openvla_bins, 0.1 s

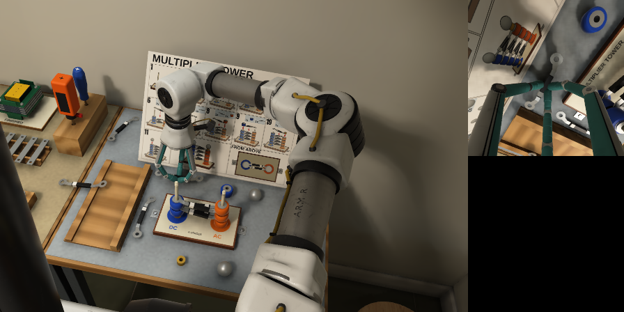R -149 56 1080, -10 67 74, -16 72 -68, 5, tips 0 -11 199, 6 6 198, -4 7 198. Base. Camera 870, 9 -67 -74

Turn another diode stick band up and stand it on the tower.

129 121 120 129 108 103 7 128 127 128 128 128 128 127 127 128 128 128 128
